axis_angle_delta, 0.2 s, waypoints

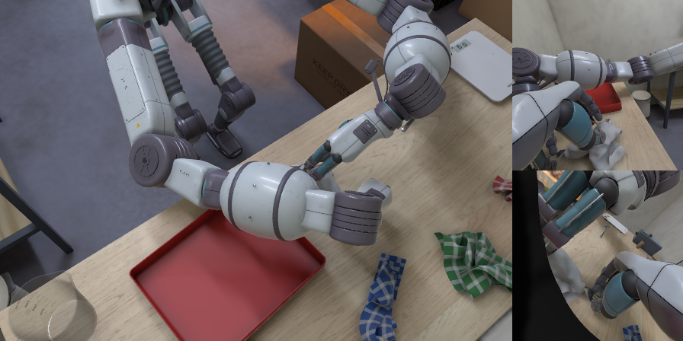R 870 -41 870, 0 0 -100, -21 98 0, 10, tips 20 42 153, 30 76 154, 6 69 151. L 731 -57 944, -29 -31 -90, -27 93 -24, 22, tips 21 -37 153, 29 -79 155, 6 -79 154. Base. Camera 1069 -467 1790, -41 29 -87, 58 82 0

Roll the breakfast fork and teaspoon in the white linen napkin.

right position: 0.2 -0.2 -2.4; rotation: -0.26 0.97 0.01 0.8; gripper: 0.0; thumb: 0.3 0.4 -0.1; index: 0.0 -0.4 -0.1; middle: 0.0 0.4 0.3
left position: 0.0 0.0 -0.9; rotation: -0.12 0.99 -0.08 0.3; gripper: 2.2; thumb: 0.0 0.0 0.0
base: 0.0 0.0 0.0
